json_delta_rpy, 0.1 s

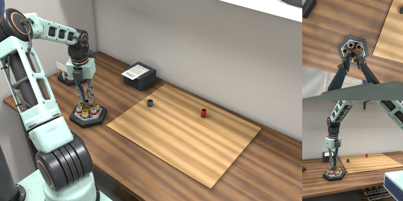R 403 381 99, 6 3 -100, 51 -86 0, 20. Base. Camera -261 -518 907, 61 51 -60, 65 -76 1

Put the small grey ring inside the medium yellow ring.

{"arm": {"position": {"x": -0.5, "y": -0.2, "z": -4.1}, "grip": 0.12}}
